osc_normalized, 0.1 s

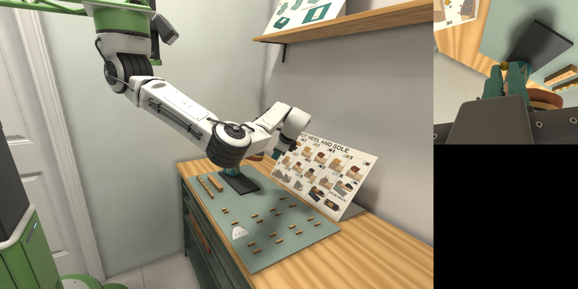R 891 -71 1019, 15 53 -83, -78 -46 -43, 11. Base. Camera 287 -680 1365, 42 84 -35, 90 -44 2

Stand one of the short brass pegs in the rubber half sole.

[-0.034, 0.015, 0.121, -0.125, -0.091, 0.158, 0.83, 0.000, 0.000, 0.000]
